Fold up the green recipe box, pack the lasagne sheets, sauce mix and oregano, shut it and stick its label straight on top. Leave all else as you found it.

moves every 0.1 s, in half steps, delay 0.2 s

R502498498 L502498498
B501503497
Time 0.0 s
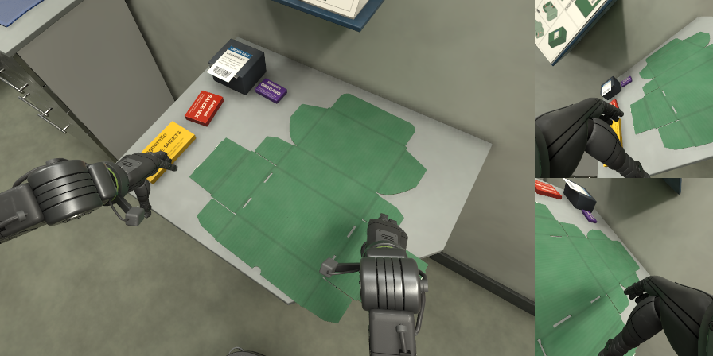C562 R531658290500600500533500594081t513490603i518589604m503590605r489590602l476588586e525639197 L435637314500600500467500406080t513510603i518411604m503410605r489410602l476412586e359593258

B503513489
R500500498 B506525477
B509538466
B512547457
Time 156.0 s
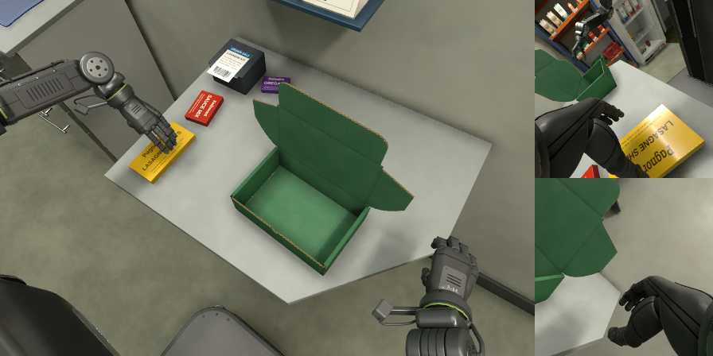C562 R557653282515593533548464580035t512516605i517563605m503563605r490564602l477565591e538627173 L411670364500600500419500559080t512510603i518412605m503411605r489410602l477413586e348608325

R536520494462522521500
R533518493465520518500
R523514495474514514500
R511506495487508507500
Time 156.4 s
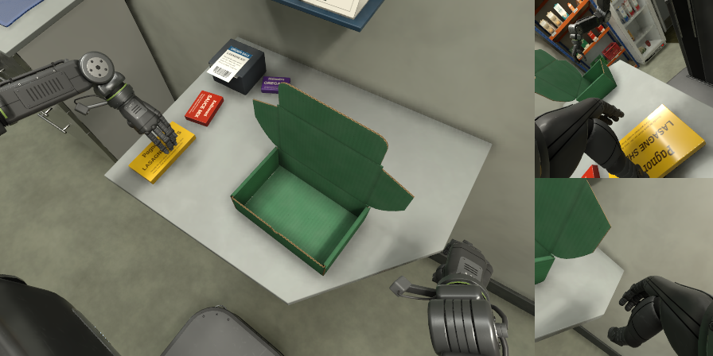C562 R563657281506599510561488579035t512516605i517563605m503563605r490564602l477565591e541628183 L411670364500600500419500559080t512510603i518412605m503411605r489410602l477413586e348608325

hold
hold
hold
hold
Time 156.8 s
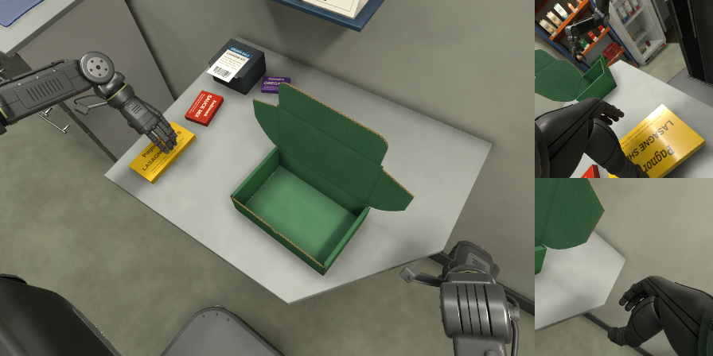C562 R564658280503600504564495577035t512516605i517563605m503563605r490564602l477565591e542628185 L411670364500600500419500559080t512510603i518412605m503411605r489410602l477413586e348608325

hold
hold
R499498496
hold
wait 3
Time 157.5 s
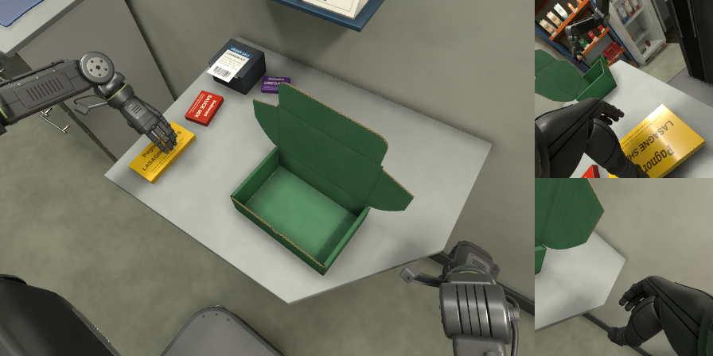C562 R564658280503600505564494577035t512516605i517563605m503563605r490564602l477565591e542628185 L411670364500600500419500559080t512510603i518412605m503411605r489410602l477413586e348608325

Lt501501500i500497499
Lt501507498i500491496m500495498r500498499
Lt500514493i500487493m500488493r500492496l499495497
Lt499517489i500483488m500485490r500485491l499491494
Lt500514489i500484488m500486490r500484489l498485487
Lt500508492i500489491m500489492r501490492
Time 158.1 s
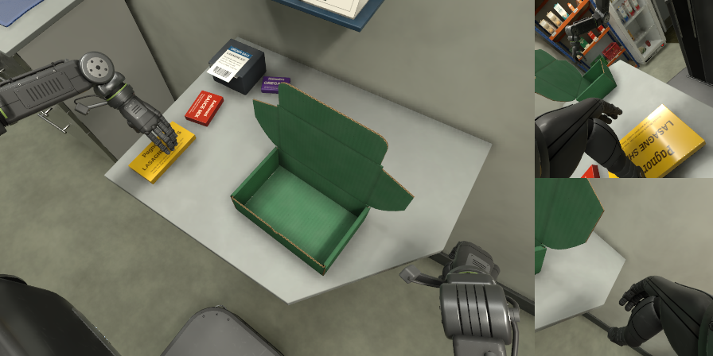C562 R564658280503600505564494577035t512516605i517563605m503563605r490564602l477565591e542628185 L411670364500600500419500559080t512523597i518401600m503400600r489402598l476409584e348608325

Li500494495m500493495r500493494l498490489
Li500498498r500496496
Li500501500m500501500r500499499l500498498
L500516500t500495505i500507505m500506504r500505504l502505505
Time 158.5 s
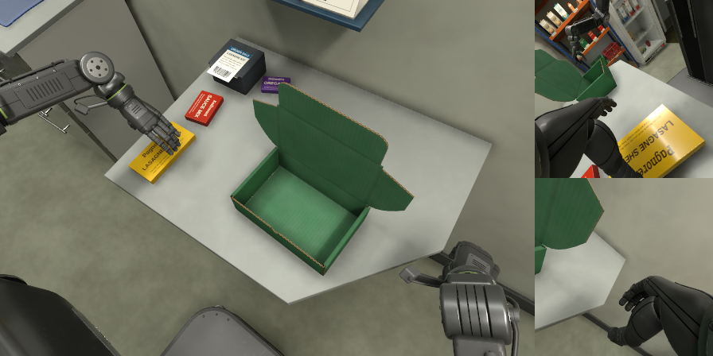C562 R564658280503600505564494577035t512516605i517563605m503563605r490564602l477565591e542628185 L411670364500600500419500559080t512531589i518390590m503390592r489390589l474397572e348608325

L500544500t500490508i500506504r500507506l502505505
L500564500i500505504m500505504r500504504
R500500498 L500568500t500498501i500505504m500505504r500505504l500503503
L500556498m500505504r500505504l500503503
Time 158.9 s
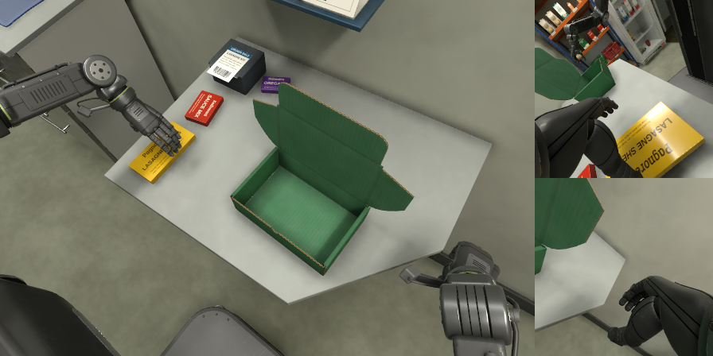C562 R564658280503600505564494577035t512516605i517563605m503563605r490564602l477565591e542628185 L411676364500600500419500559080t512523596i518396595m503395595r489396593l476401577e350611326

L498544498t500502499i500505504m500505504r500506504l500503503e513514503
L500528498t500499501i500506504m500505504r500506504l500504504
L500514498t500497502i500506504m500505503r500506504l500504504
Lt500496502i500507504m500506503r500506503l500504503
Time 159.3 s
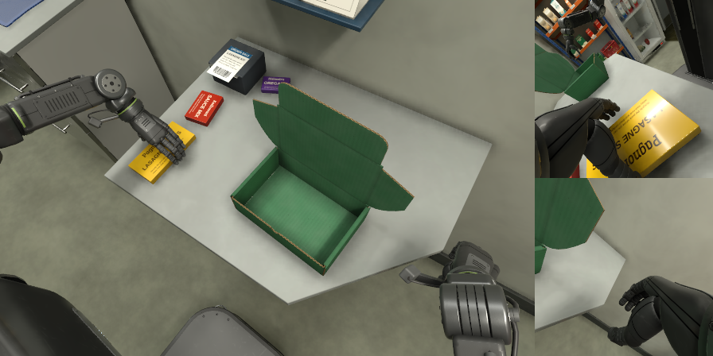C562 R564658280503600505564494577035t512516605i517563605m503563605r490564602l477565591e542628185 L411684365500600500419500559080t513524596i518402599m503401600r490402598l476405580e352614326

Lt500495503i500507504m500506503r500507503l500505503
Lt500496503i500507503m500505503r500507502l500507504
Lt500496502i500506502m500505502l500505503
Lt500496502i500501501m500505501r500505500l500505503
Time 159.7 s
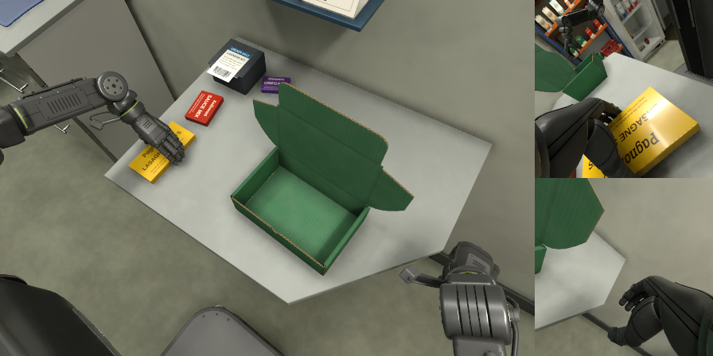C562 R565658280503600505564494577035t512516605i517563605m503563605r490564602l477565591e542628185 L411685364500600500419500559080t513519599i517410604m503408604r490410602l477413586e352614326

Lt500495502m500505500r500505500l500505502
Lm500505500r500505500
Lt500501499m500506500r500505500l500503501
Li500499500m500506501r500505500
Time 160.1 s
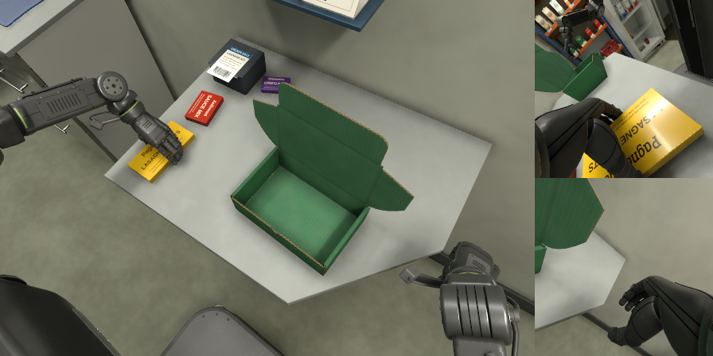C562 R564658280503600505564494577035t512516605i517563605m503563605r490564602l477565591e542628185 L411685365500600500419500559080t513514601i517411604m504413605r490416602l477420590e352614326

Li500499500m500506501r500505500
Lm500506500r500499500
hold
Lm500505500r500498500
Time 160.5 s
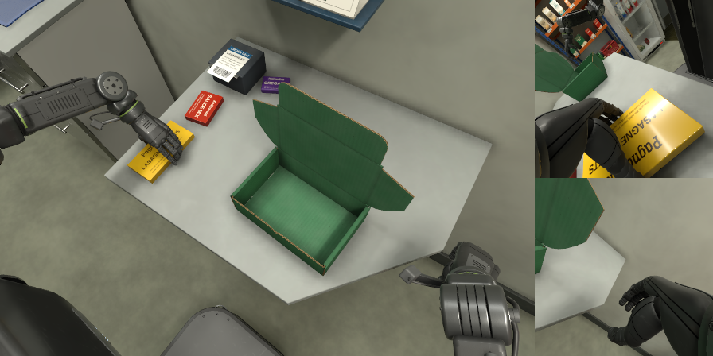C562 R565658280503600505564494577035t512516605i517563605m503563605r490564602l477565591e542628185 L411685364500600500419500559080t513517599i518410604m504419605r490420602l477421590e352614326

Lt500496502i500503501m500501500r500501500l500498500
Lt500489504i500507502m500503500
L498490498t500482505i500510503m500505500r500503500
L500452498t500483504i500509502m500507500r500503500
L502410498500498500500t500483503i500509502m500512500r500505501l500502501
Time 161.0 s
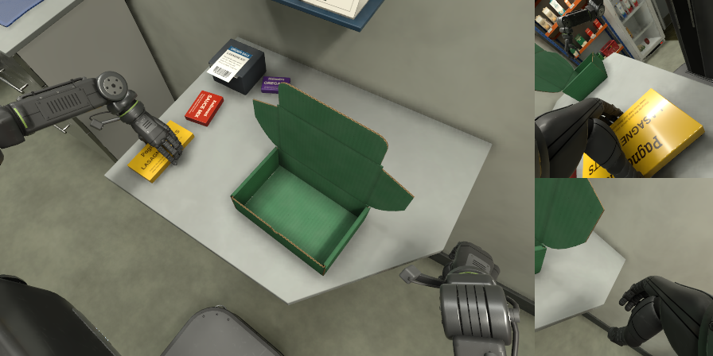C562 R565658280503600505564494577035t512516605i517563605m503563605r490564602l477565591e542628185 L411685365500600500419500559080t513513601i517415605m504419605r490419602l477420590e352614326

L509378494502494500500t498485502i500510502r500506501
L517374486500490500500t497486502m500513499
L540398475500478500500t496486502
L562428464500466500500
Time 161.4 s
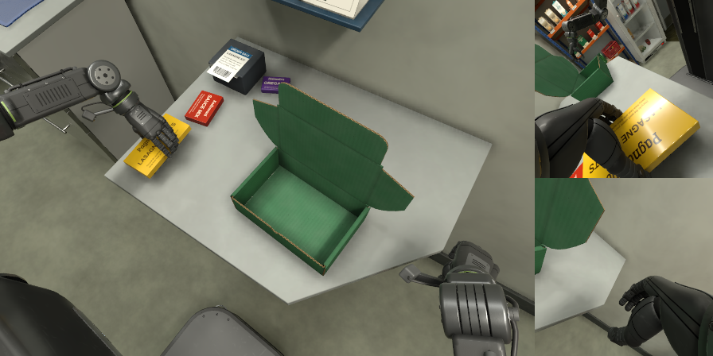C562 R564658280503600505564494577035t512516605i517563605m503563605r490564602l477565591e542628185 L412671364500600500418500557080t515510603i517416606m503418605r489419602l477422591e348607325

L582462455500458498500
L592482451500454498500t495486502i500508502m501513499r501505500
L595494446500454498500
L597498446500454498500
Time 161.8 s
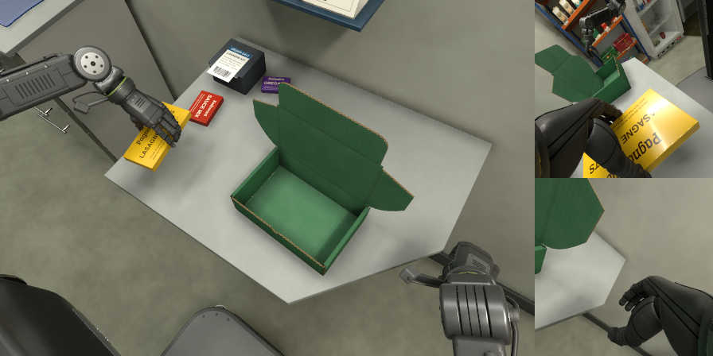C562 R564658280503600505564494577035t512516605i517563605m503563605r490564602l477565591e542628185 L422660359499600501409499541080t514510603i517416606m503419605r489419602l477422591e346604325

L597498446500454498500t495486502
L597498446500454498500e535522519
L599498446500454498500e544526523
L599498446500454498500
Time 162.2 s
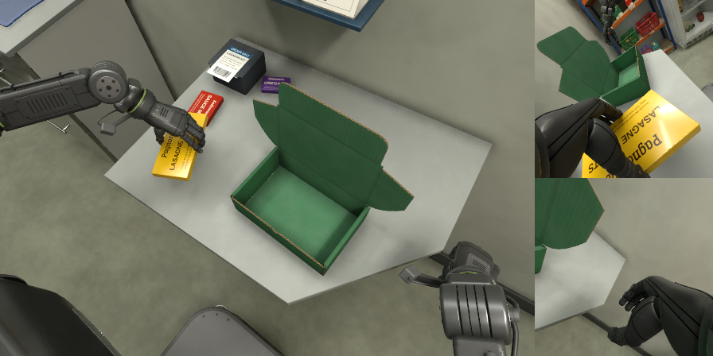C562 R565658280503600505564494577035t512516605i517563605m503563605r490564602l477565591e542628185 L438659351499600500401499515080t513511603i518416606m503419605r490419602l477422591e349607326

L599498446500454498500
L599496446502454498500t496487502m501512500
L597496446502454498500
L597496446502452498500
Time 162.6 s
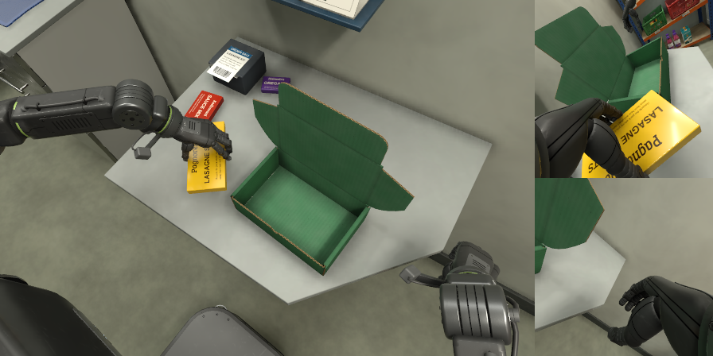C562 R565658280503600505564494577035t512516605i517563605m503563605r490564602l477565591e542628185 L454660342499600500401499489080t512511603i518416606m503419605r490419602l477422591e359613331

L597498446500452498500
L597496446500452498500e621550508
L597496446500454500500e627532509
L595496446500454500500e633510510
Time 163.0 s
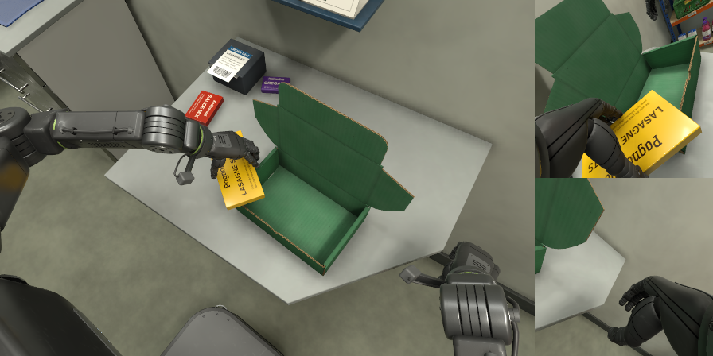C562 R565658280503600505564494577035t512516605i517563605m503563605r490564602l477565591e542628185 L470659334500600500407500463080t512512602i518416606m504419606r490419602l477422591e376622333

L596498444500454500500e640478514
L596498444500454500500t498487502e648428521
L597496446500454500500e659386516
L586496454502458500500e648372504
